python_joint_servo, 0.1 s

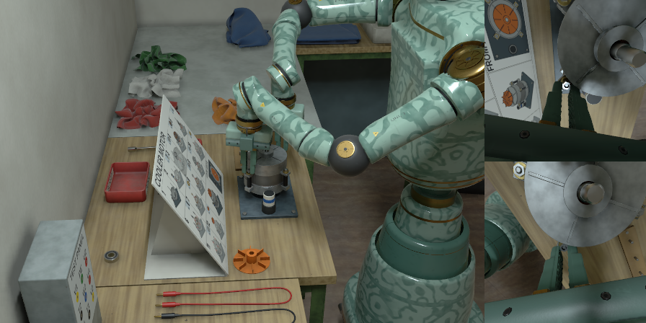R joints 93 17 -103 97 111 -91 33, 439 -34 118, -2 1 -100, 97 -26 -2, 9. L joints 64 10 -54 76 97 -132 -8, 539 74 119, 2 0 -100, -96 26 -2, 10. Torso joints 328. Base. Camera 635 1354 946, -5 -84 -53, -100 7 -1
right.servo_j([1.616, 0.304, -1.793, 1.701, 1.945, -1.589, 0.580])
right.gripper.move(0.009)
left.servo_j([1.111, 0.182, -0.947, 1.332, 1.695, -2.300, -0.137])
left.gripper.move(0.010)
torso.move(0.328)
base.move(0.000, 0.000, 0.000)

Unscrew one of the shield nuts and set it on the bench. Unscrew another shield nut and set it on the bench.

right.servo_j([1.625, 0.303, -1.803, 1.706, 1.937, -1.576, 0.660])
right.gripper.move(0.024)
left.servo_j([1.097, 0.170, -0.918, 1.327, 1.685, -2.326, -0.215])
left.gripper.move(0.025)
